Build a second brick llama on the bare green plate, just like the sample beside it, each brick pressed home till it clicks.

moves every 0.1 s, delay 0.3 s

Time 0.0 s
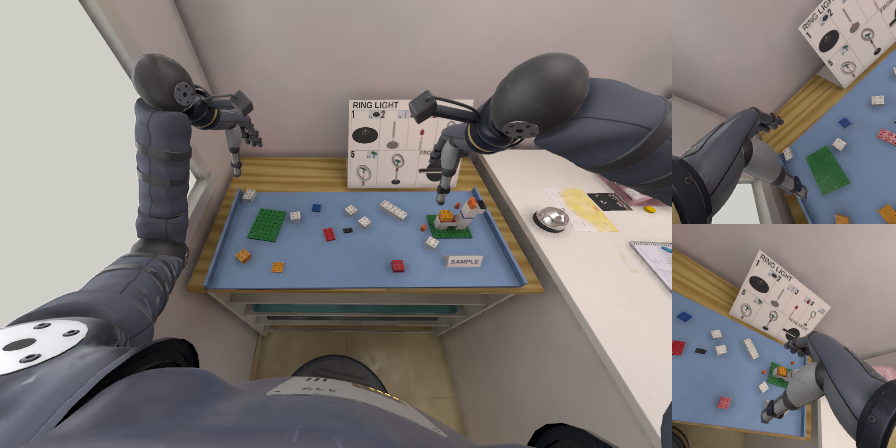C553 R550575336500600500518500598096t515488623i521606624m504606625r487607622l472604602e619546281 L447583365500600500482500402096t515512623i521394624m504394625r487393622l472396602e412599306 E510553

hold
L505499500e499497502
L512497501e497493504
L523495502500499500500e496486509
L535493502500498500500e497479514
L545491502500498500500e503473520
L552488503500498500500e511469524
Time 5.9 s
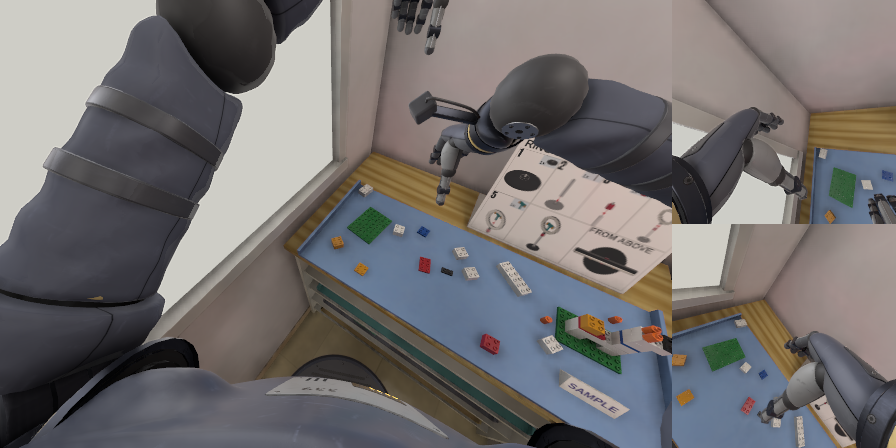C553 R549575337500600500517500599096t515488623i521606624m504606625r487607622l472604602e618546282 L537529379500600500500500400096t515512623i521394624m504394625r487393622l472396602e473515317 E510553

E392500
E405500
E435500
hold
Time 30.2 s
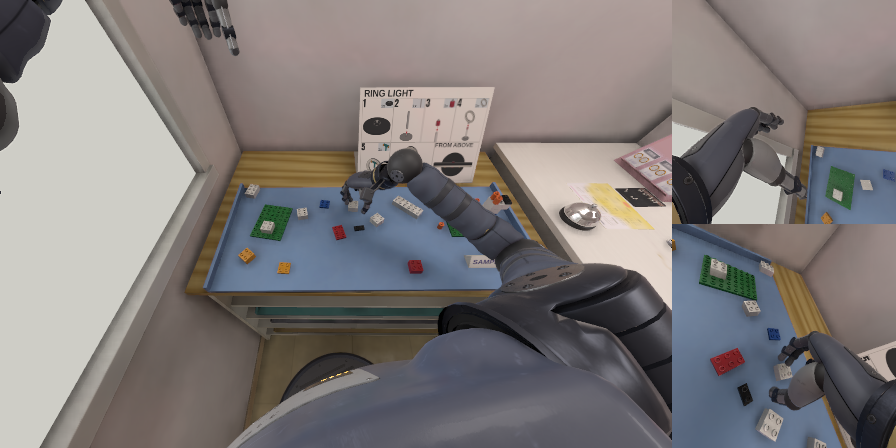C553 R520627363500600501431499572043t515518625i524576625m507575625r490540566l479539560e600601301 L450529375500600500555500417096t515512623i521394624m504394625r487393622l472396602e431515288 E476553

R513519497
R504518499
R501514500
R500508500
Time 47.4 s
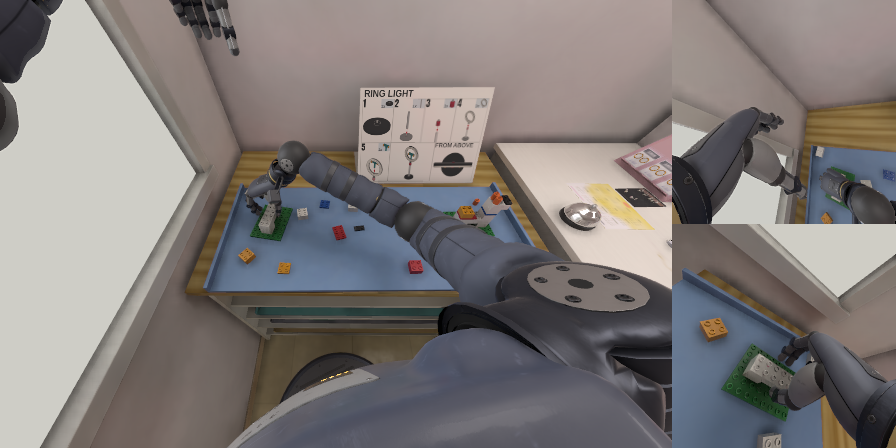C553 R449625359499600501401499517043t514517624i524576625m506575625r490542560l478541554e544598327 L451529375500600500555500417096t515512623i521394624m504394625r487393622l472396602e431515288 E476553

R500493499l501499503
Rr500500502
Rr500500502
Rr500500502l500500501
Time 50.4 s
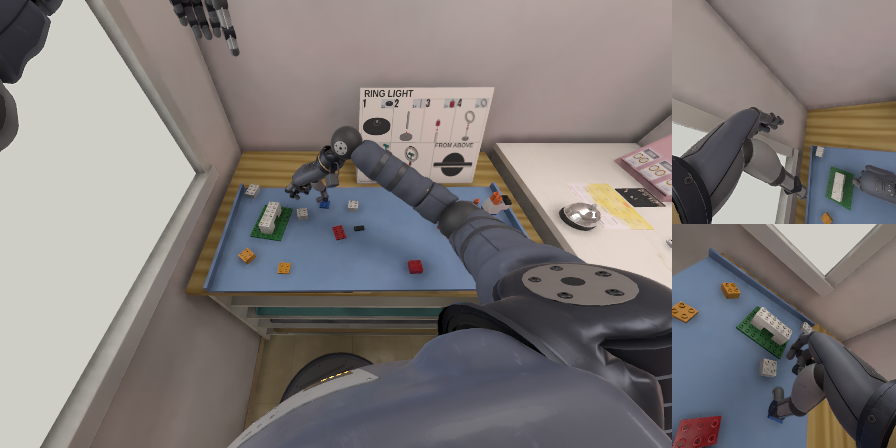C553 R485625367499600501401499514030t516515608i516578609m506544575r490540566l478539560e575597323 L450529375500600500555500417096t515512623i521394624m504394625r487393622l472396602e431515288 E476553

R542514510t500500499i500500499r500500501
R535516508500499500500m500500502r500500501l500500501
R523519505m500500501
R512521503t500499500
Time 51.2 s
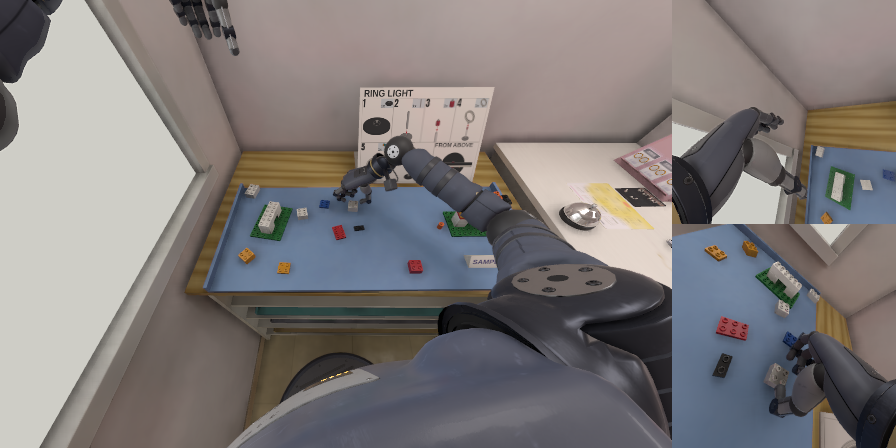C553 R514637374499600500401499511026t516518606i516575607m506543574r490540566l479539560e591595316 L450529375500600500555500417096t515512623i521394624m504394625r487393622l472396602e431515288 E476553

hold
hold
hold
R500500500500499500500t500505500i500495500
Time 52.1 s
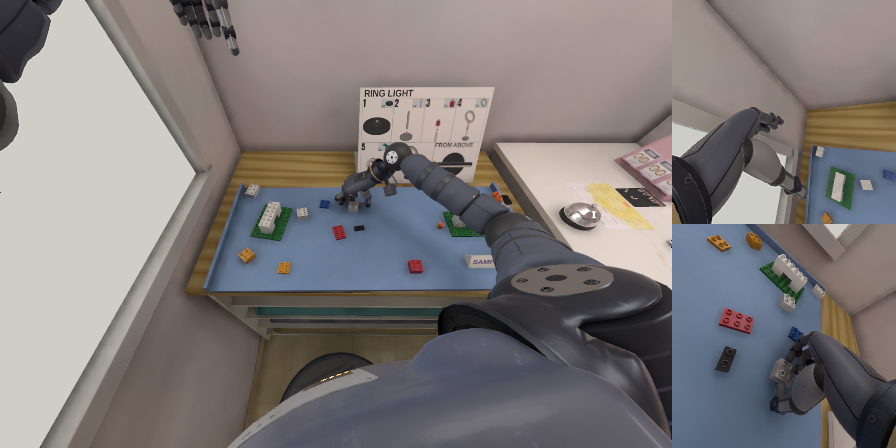C553 R514640374500600500401500510020t516523606i517571607m506543574r490540566l479539560e591596315 L450529375500600500555500417096t515512623i521394624m504394625r487393622l472396602e431515288 E476553

Rt500499500i499500500
R499498499t500504499i500498499m500500499r500500499l500500499
R497491498t501509498i501493497m500500497r500500497l500500497
R493483497t501510497i501491496
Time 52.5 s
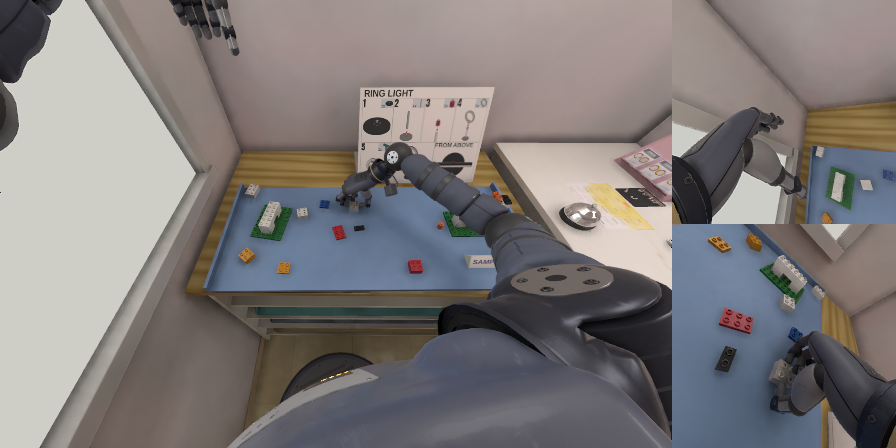C553 R514640374499600500400499510019t516521606i517567608m506543574r490540566l479539560e591596315 L450529375500600500555500417096t515512623i521394624m504394625r487393622l472396602e431515288 E476553

R481480494m500500497r500500497l501500497
R467480489500501500500t501509497i502490496m500500497r500500497l501501498
R457483485m500500497l501501498
R452485483500502499500m500500497r500500497l500500498
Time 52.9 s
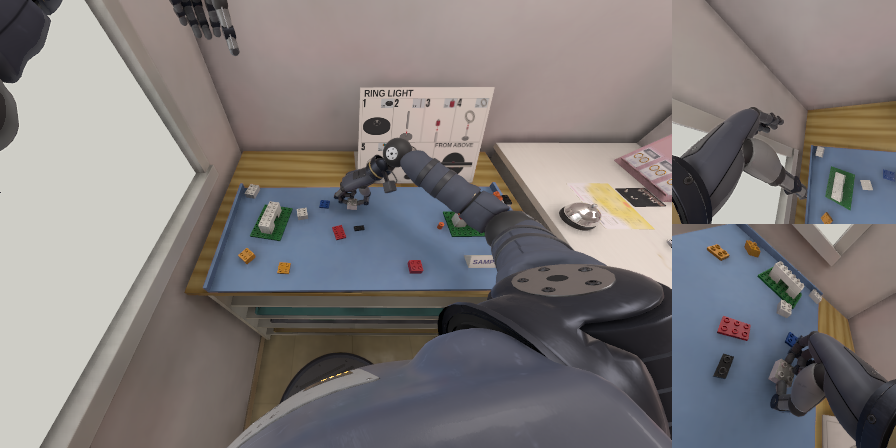C553 R510635373499600500401499510016t517524606i517567607m506543571r490540563l479539557e589595317 L450529375500600500555500417096t515512623i521394624m504394625r487393622l472396602e431515288 E476553

R450487483500502500500m500500497l500500498
R450488483500502500500m500500497r500501497l500500498
R450490482
R449490482500502500500i501490496m500500497r500501498l500501498
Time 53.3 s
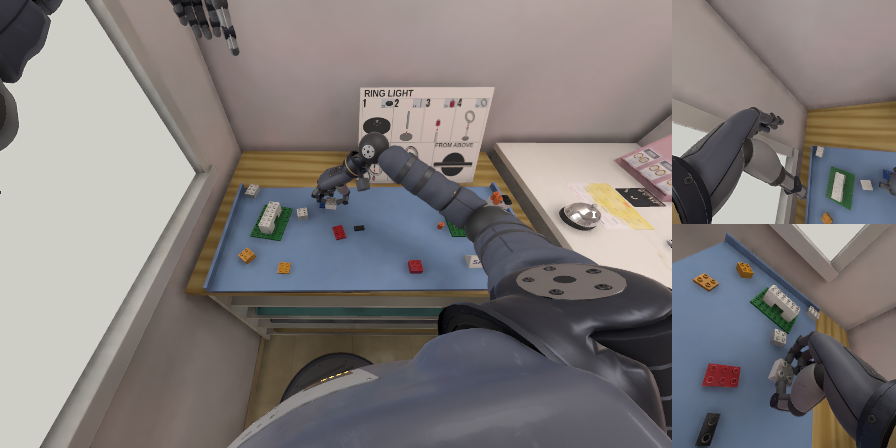C553 R493628367500600500401500512015t517525607i518567607m506544568r490540560l479540554e582596321 L450529375500600500555500417096t515512623i521394624m504394625r487393622l472396602e431515288 E476553

R450491483
R451491484500502501500m500501498r499501498
R454494484
R459497485500501500500
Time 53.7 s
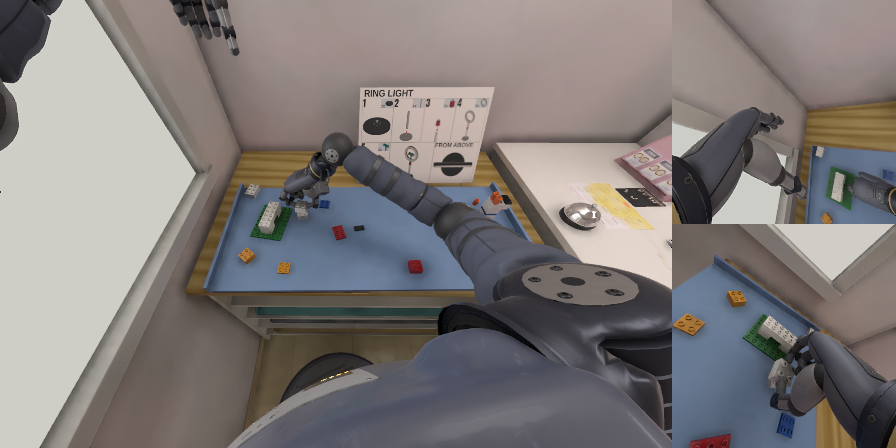C553 R469624359500600500401500515015t517525607i517567608m506544564r490541557l478541552e562599326 L450529375500600500555500417096t515512623i521394624m504394625r487393622l472396602e431515288 E476553

R467502488500501500500r500502499l500501499
R475506492
R486508495
R495508498
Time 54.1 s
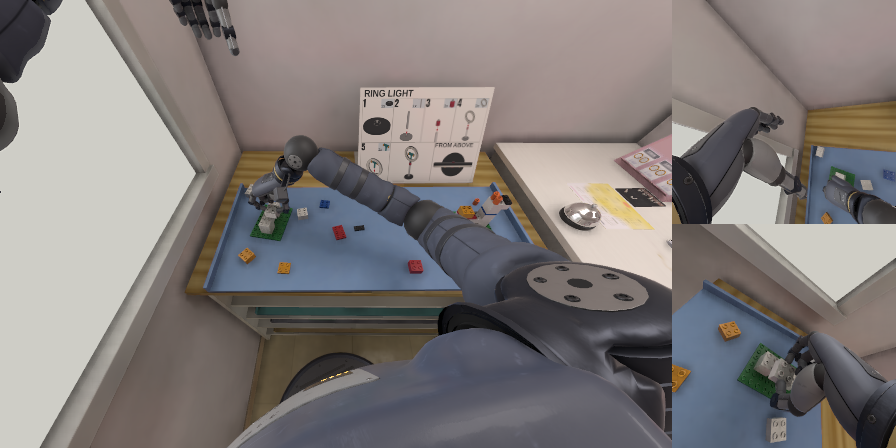C553 R452623353500600499401500517016t517525607i517567608m506544563r490542556l478541551e547599327 L450529375500600500555500417096t515512623i521394624m504394625r487393622l472396602e431515288 E476553

R500507499
hold
R500501500
hold
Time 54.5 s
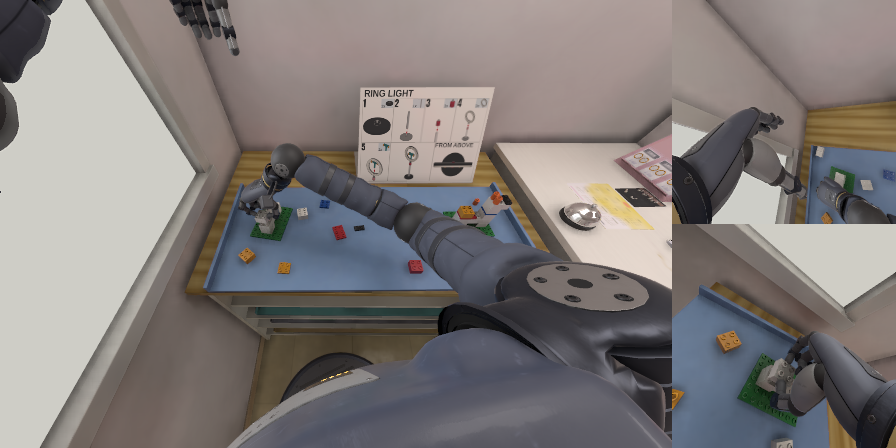C553 R448626351500600500401500517016t517525607i517567608m506544563r490543556l478542551e544600326 L451529375500600500555500417096t515512623i521394624m504394625r487393622l472396602e431515288 E476553

R500501500500501500500
hold
hold
hold
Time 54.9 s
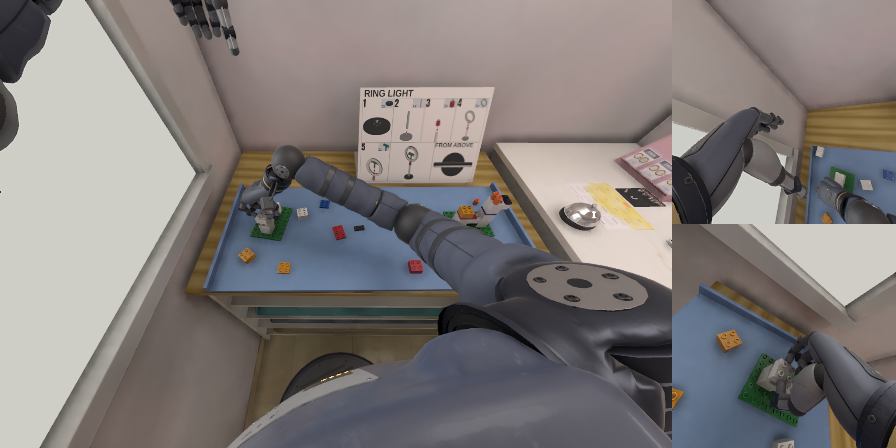C553 R448626351500600500402500517016t517525607i517567608m506544563r490543556l478542551e544600326 L450529375500600500555500417096t515512623i521394624m504394625r487393622l472396602e431515288 E476553

R500500500500499500500
R501501501500498500500t499508497
R501504501
R501505500500499500500
R500504499
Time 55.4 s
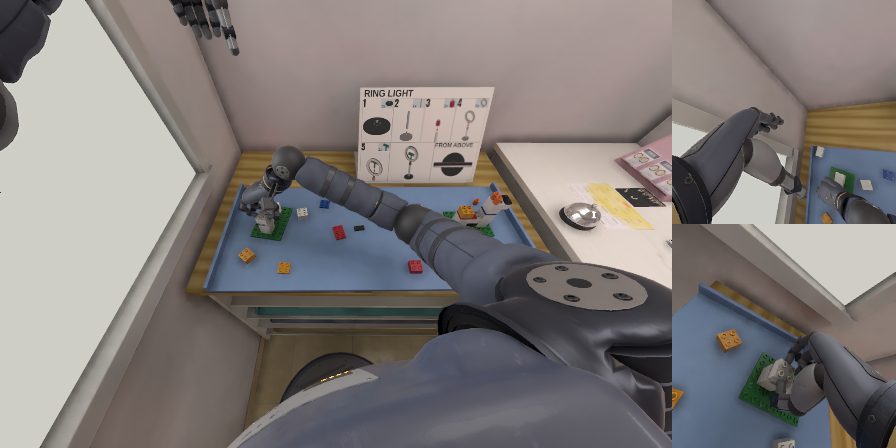C553 R448627351500600500401500516016t517525607i517567608m506544563r490543556l478542551e544600326 L450529375500600500555500417096t515512623i521394624m504394625r487393622l472396602e431515288 E476553

R500502500
R500502500
hold
hold
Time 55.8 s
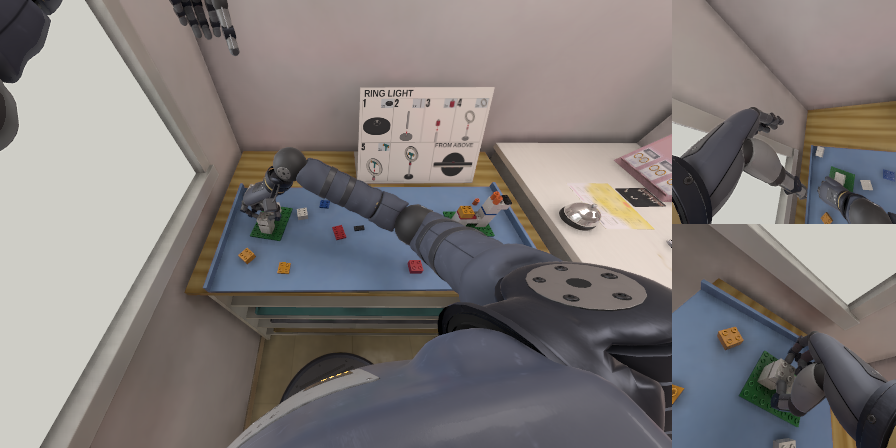C553 R448628352500600500401500515016t517525607i517567608m506544563r490543556l478542551e545601326 L450529375500600500555500417096t515512623i521394624m504394625r487393622l472396602e431515288 E476553

R499502499t500514494i503484493r500500501l500499501
Rt501519491i504480489
Rt501520491i504479489
R499503500t502521491l501500500
R500506499t501521491r500500499
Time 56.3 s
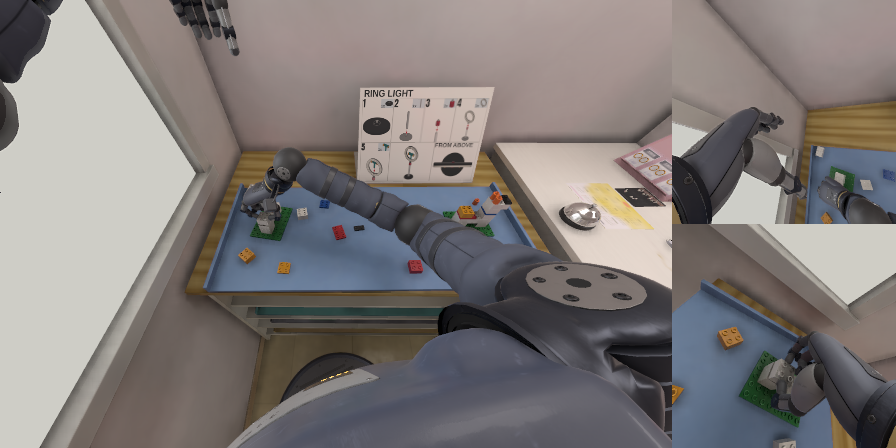C553 R448628352500600500401500515016t516525607i518567608m506544563r490543556l478541551e544601326 L450529375500600500555500417096t515512623i521394624m504394625r487393622l472396602e431515288 E476553

R500509499
R500512499
R500513498
hold
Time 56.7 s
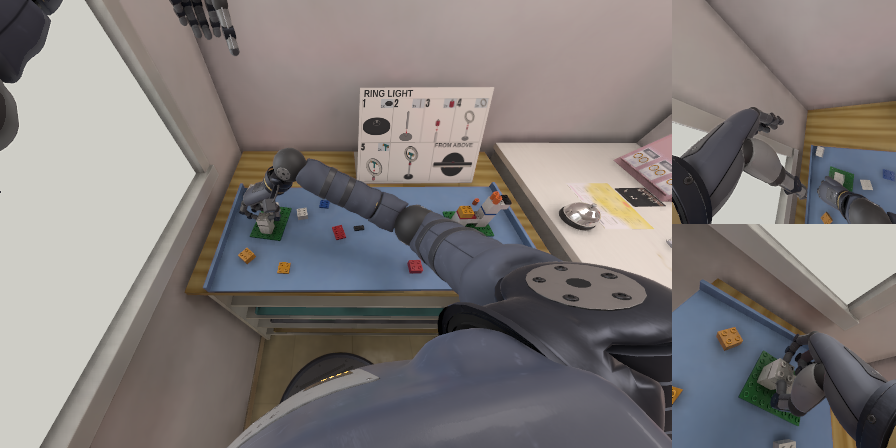C553 R448628352499600500401499516015t516525606i521567608m506544563r490543556l478541551e544601326 L450529375500600500555500417096t515512623i521394624m504394625r487393622l472396602e431515289 E476553

hold
R500507499500500499500t503516494i500483492
R500503500500500500500t501506498i500494498
R500502500t500499500i500501500
Rt499498500i500502500
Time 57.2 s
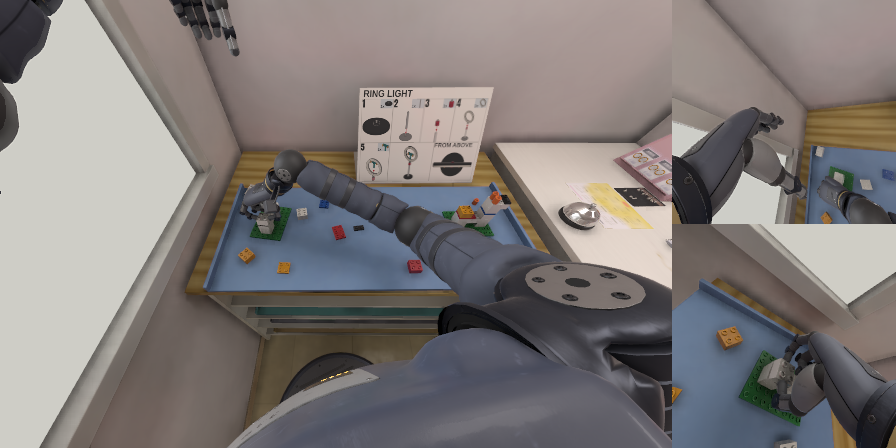C553 R447629352498600500401498516015t516525606i521567608m506544563r490543556l478541551e544601325 L450529375500600500555500417096t515512623i521394624m504394625r487393622l472396602e431515289 E476553

Rt498496500i500503500
R499501500t498495500i500504500
R499493500t499493500i498508500m500499505r500498504l500500503
R502486499t501496500i497506500m500500506r500499503l500499503
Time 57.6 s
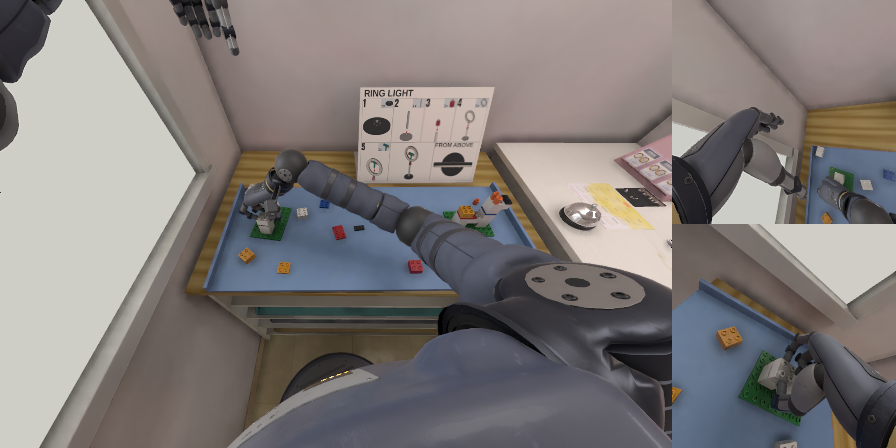C553 R448629352498600500401498516018t516523606i521569607m506544563r490543556l478541551e545602325 L450529375500600500555500417096t515512623i521394624m504394625r487393622l472396602e431515288 E476553

R513488496m500500507r500498507l501498506
R523496493t501500500i497501500m500500506r500500504
R518502495i498500500m500499505r500500504l500500503
R507505498r500500502l500500502
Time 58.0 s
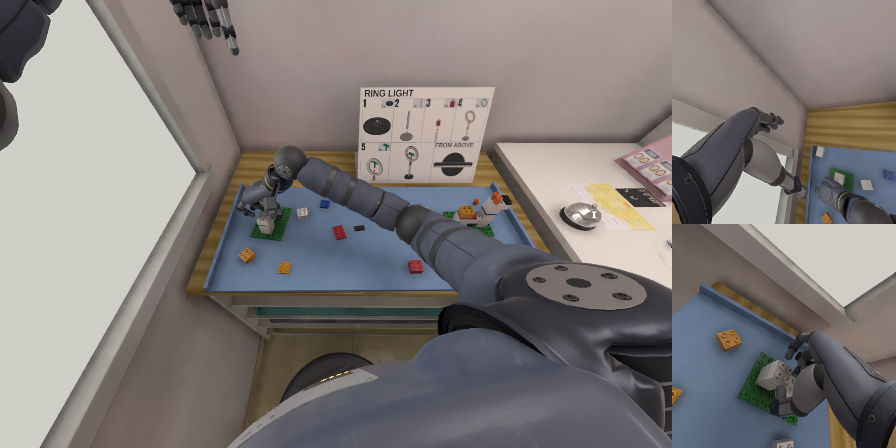C553 R450625351498600500401498516027t516518606i518576607m506544569r490542560l478540555e547601326 L451529375500600500555500417096t515512623i521394624m504394625r487393622l472396602e432515288 E476553

R501507499m500500502r500500502l500500502
R500508500
R501509500r500499501
R502510500r500499501
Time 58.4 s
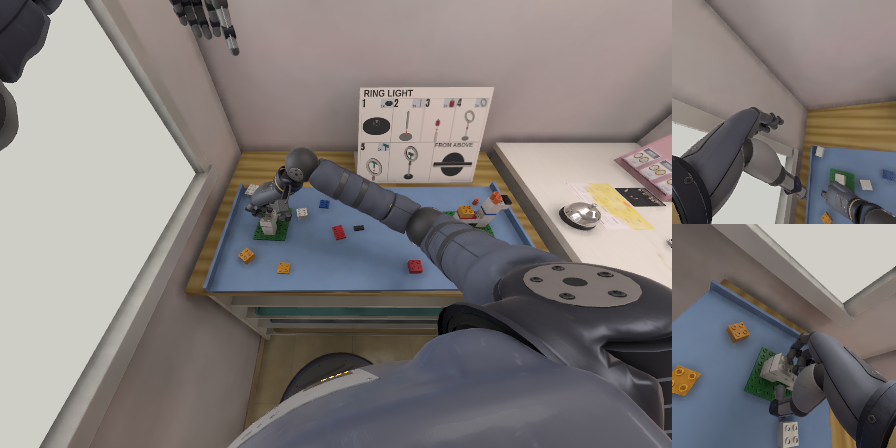C553 R454626350498600500401498516027t516518606i516577607m506543574r490541564l478539558e551602325 L450529375500600500555500417096t515512623i521394624m504394625r487393622l472396602e431515288 E476553

R502509501
Ri499499502
Ri499499503
hold
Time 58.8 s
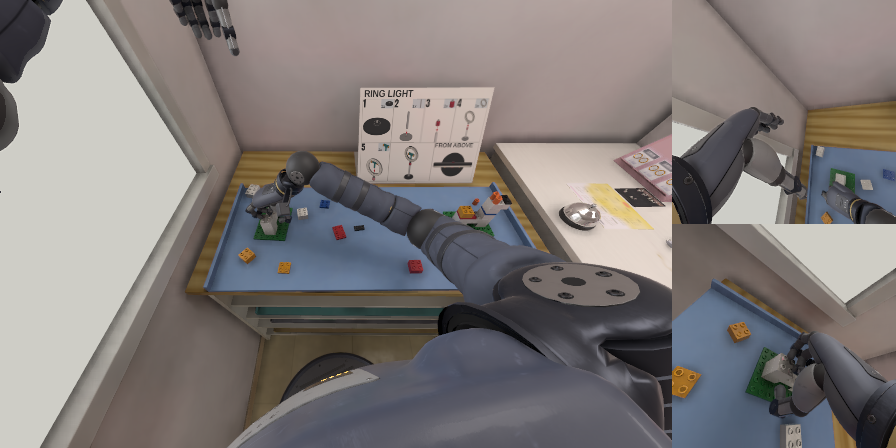C553 R454628350497600501401497516027t516518606i517576606m506544574r490540565l479539559e552603324 L451529375500600500555500417096t515512623i521394624m504394625r487393622l472396602e431515289 E476553

Ri499500504
R503505501
R503502502
R502500502i499500503
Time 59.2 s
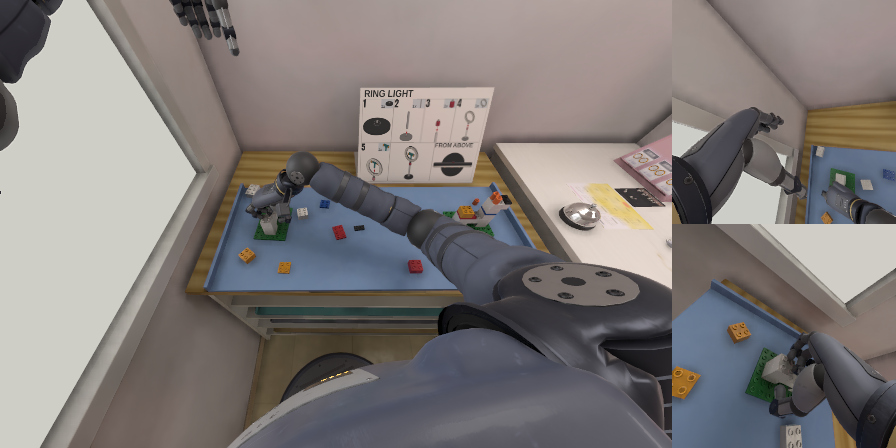C553 R454628350496600501401496516027t516518606i516575606m506544574r490540566l479539559e552603324 L450529375500600500555500417096t515512623i521394624m504394625r487393622l472396602e431515289 E476553

R502498502i499500503
R501493502
R501489502i499500501
R500491500i500500499
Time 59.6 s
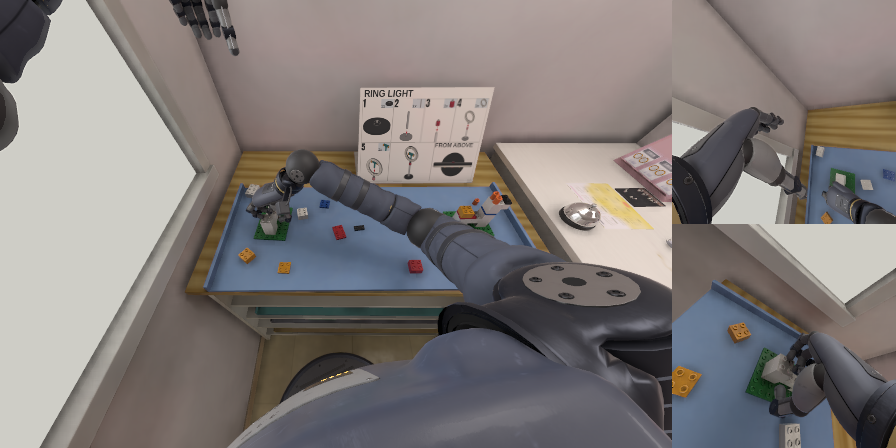C553 R454626349498600500401498516027t516518606i516576609m506544574r490540566l479539559e552602325 L450529375500600500555500417096t515512623i521394624m504394625r487393622l472396602e431515288 E476553

Ri500500498
Ri500500497
hold
R500499501i500500499
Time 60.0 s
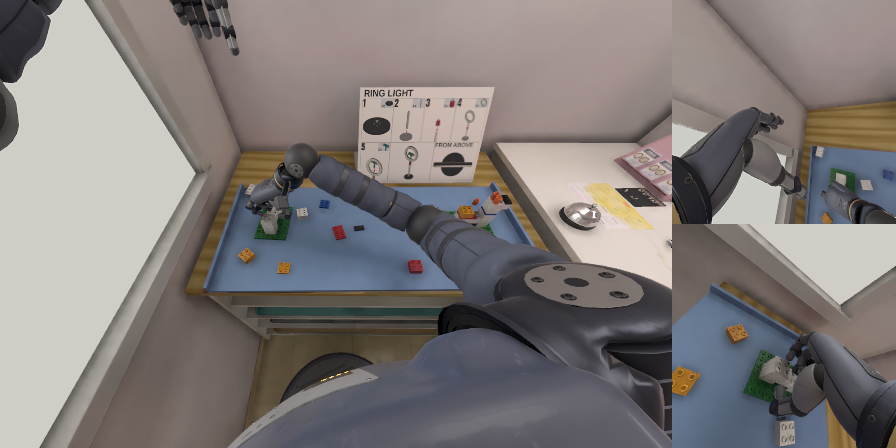C553 R455623350498600500401498516027t516518606i516576609m506544574r490540566l479539559e551601325 L450529375500600500555500417096t515512623i521394624m504394625r487393622l472396602e431515288 E476553

R500491501
R502485502
R512487509
R524495518501500500500
R533505525501499500500
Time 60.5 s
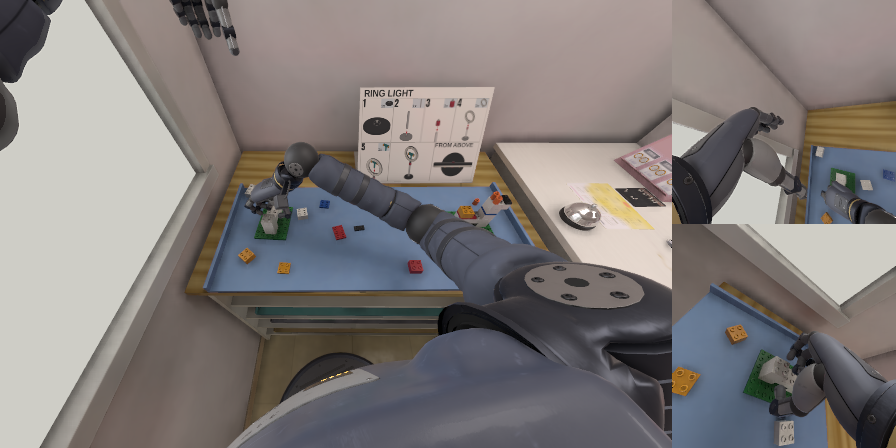C553 R454621350498600500401498516027t516518606i516576607m506544574r490540566l479539559e551600326 L451529375500600500555500417096t515512623i521394624m504394625r487393622l472396602e431515288 E476553

R536514528501499500500
R537518529501499500500
R536519528501499500500
R535521528501499500500
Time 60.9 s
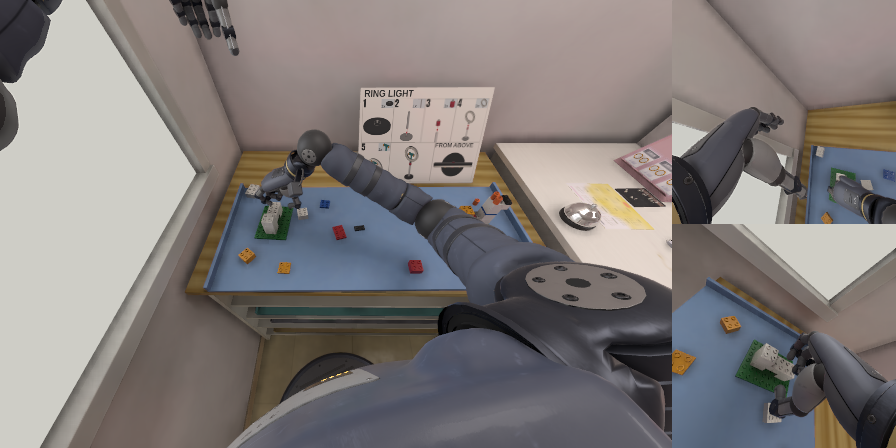C553 R465620358498600501401498515027t516518606i516576607m506544574r490540566l479539559e560598327 L450529375500600500555500417096t515512623i521394624m504394625r487393622l472396602e431515288 E476553

R534522526501499500500
R530522523501499500500
R524522519
R516522513
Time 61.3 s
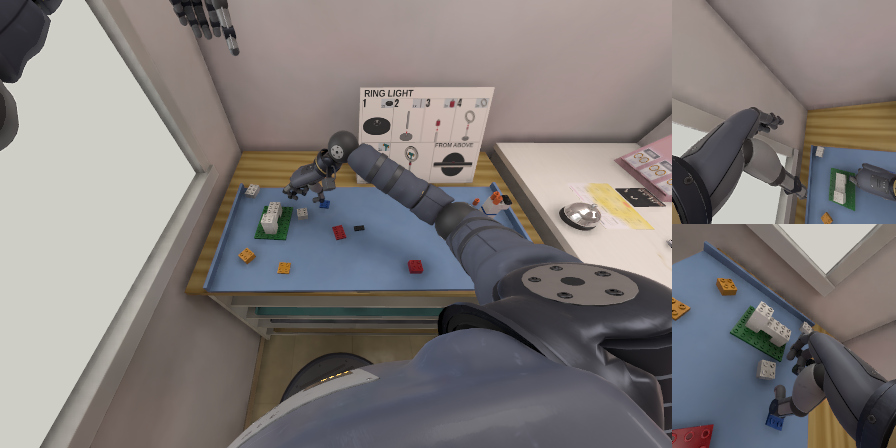C553 R480629370498600503401498514027t516518606i516576607m506544574r490540566l479539559e570598324 L450529375500600500555500417096t515512623i521394624m504394625r487393622l472396602e431515288 E476553

R509521507
R504517502501500500500
R501511500
R499505500
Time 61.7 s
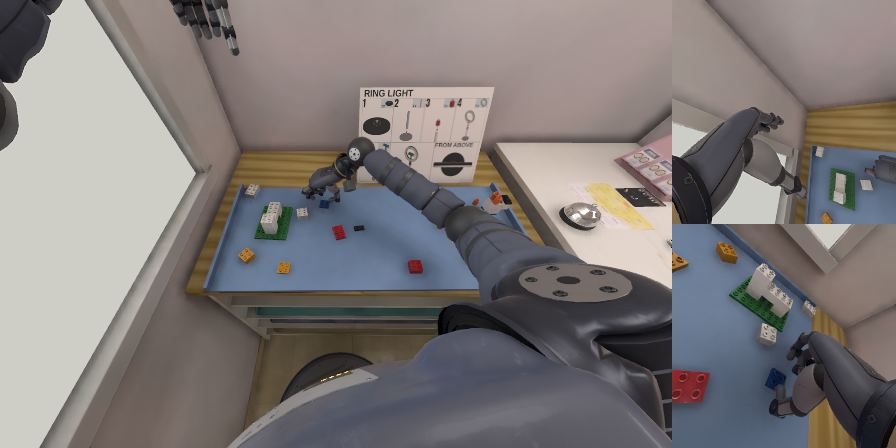C553 R490638377498600503401497513027t516518606i516576607m506544574r490540566l479539559e572600322 L450529375500600500555500417096t515512623i521394624m504394625r487393622l472396602e431515288 E476553

R499502500
hold
hold
hold
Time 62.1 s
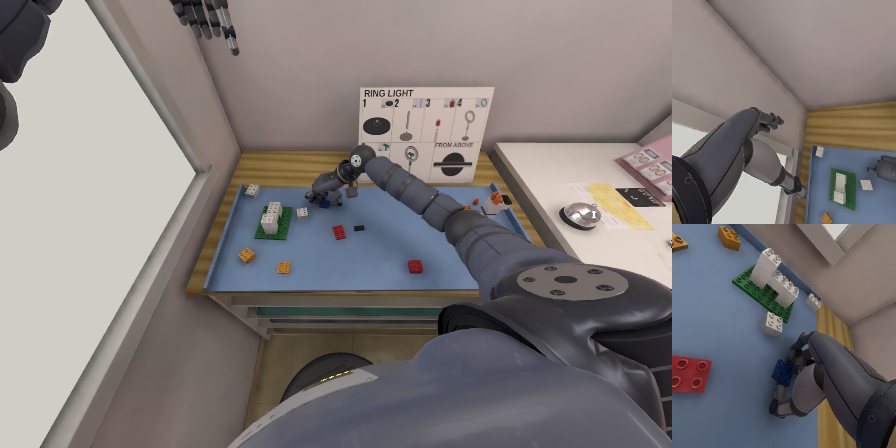C553 R490643378498600504401497513027t516518606i516576607m506544574r490540566l479539559e572601322 L450529375500600500555500417096t515512623i521394624m504394625r487393622l472396602e431515288 E476553

R500501499500499500500t501505500i501495500
hold
Ri501495500
R500501500i500495500
Rt500502500i500495500
R500501500t500499500i500495500
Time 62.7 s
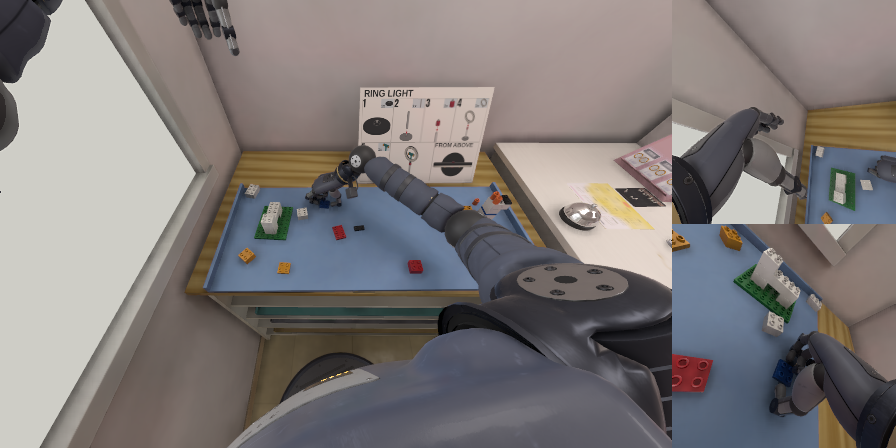C553 R490643378498600504401497512022t516521606i517572607m506544574r490540566l479539559e572601322 L450529375500600500555500417096t515512623i521394624m504394625r487393622l472396602e431515288 E476553

Rt500497500i501495500
Ri500498500
Rt500504500i500497499m500500499
Rt501510498i501494497m500500497r500500497l500500497
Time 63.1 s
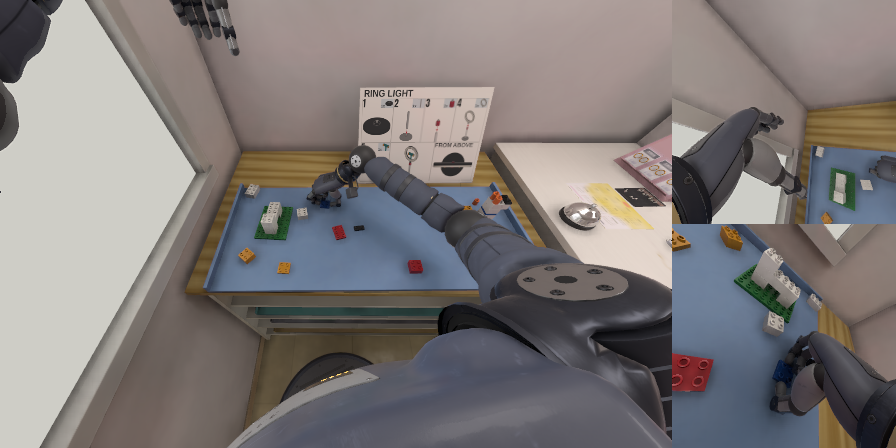C553 R490643378498600504401497512018t517522606i517567608m506543574r490540566l479539559e572601322 L450529375500600500555500417096t515512623i521394624m504394625r487393622l472396602e431515288 E476553

Rt501513497i502491495l501500497
Rm500500497r500500497
Rt501511497i502488495m500500497r500500497l501501498
Rm500500497l501500498
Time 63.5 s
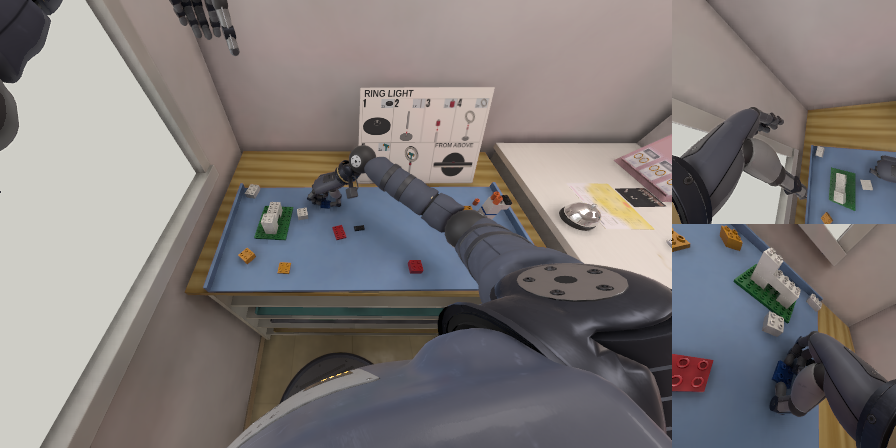C553 R490643378498600504401497512016t517523606i517566607m506544572r490540564l478539558e572601322 L450529375500600500555500417096t515512623i521394624m504394625r487393622l472396602e431515288 E476553

Rm500500497r500500497l500500498
R499499500m500500497r500500497l500500498
R498496499
R495489497m500500497r500501498l500501498
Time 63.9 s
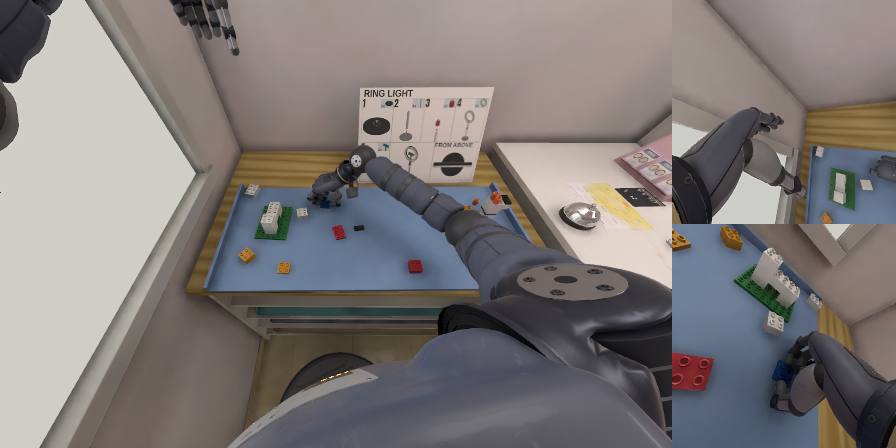C553 R490643378498600504401497512016t517524607i518566608m506544569r490540561l479540555e572601322 L450529375500600500555500417096t515512623i521394624m504394625r487393622l472396602e431515288 E476553

R491482494499499500500
R481476488498499500500
R470474481498499500500t500511495m500501498r499501499l500501499
R463475475498498500500
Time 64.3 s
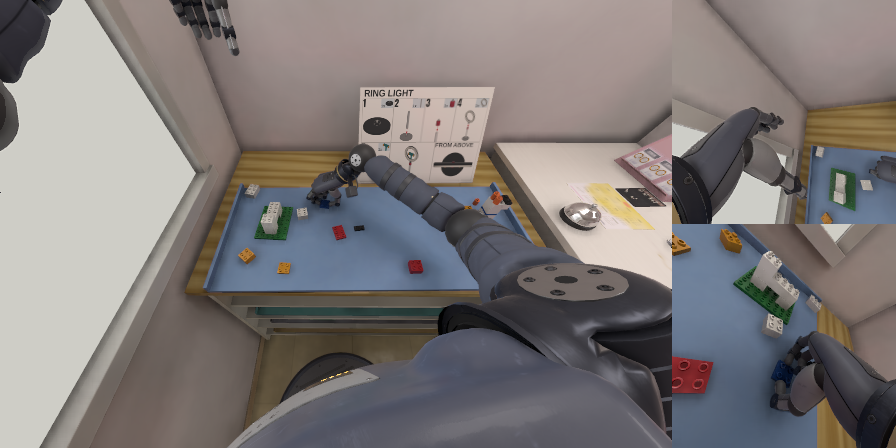C553 R489640377498600504401497512016t518524608i518566608m506544565r491541558l479540553e572600322 L450529375500600500555500417096t515512623i521394624m504394625r487393622l472396602e431515288 E476553

R459476473497498500500e477495509
R457477472496498500500r500501499
R458479472496498500500
R460482473497499500500
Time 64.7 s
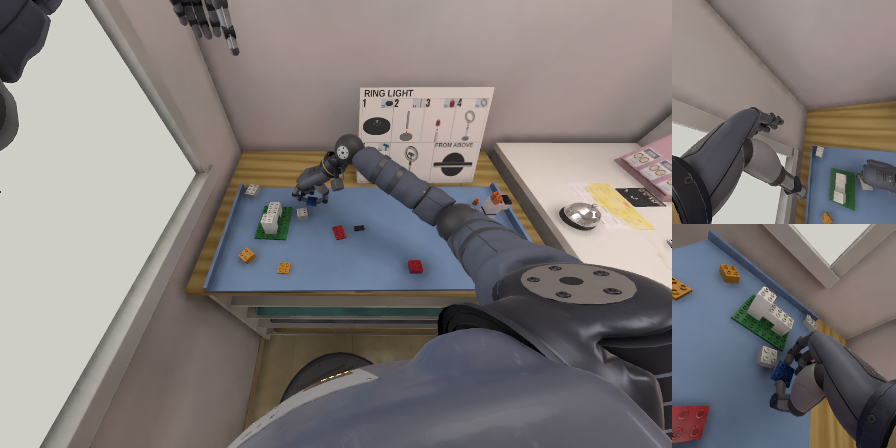C553 R476629368498600500400498509016t518524608i517566608m506545563r490542557l478542552e564598326 L450529375500600500555500417096t515512623i521394624m504394625r487393622l472396602e431515288 E476553

R464486475498499500500
R469493479498499500500
R476500484498499500500
R486505491
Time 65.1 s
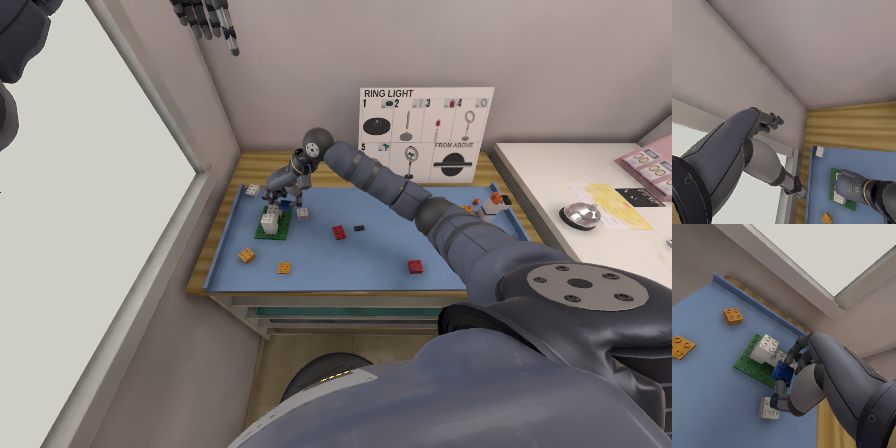C553 R459621357498600496400498507016t518524608i517566608m506545563r490542556l478542551e551597328 L450529375500600500555500417096t515512623i521394624m504394625r487393622l472396602e431515288 E476553

R495507496
R499506499
R500504500
Rt499511494r500501499
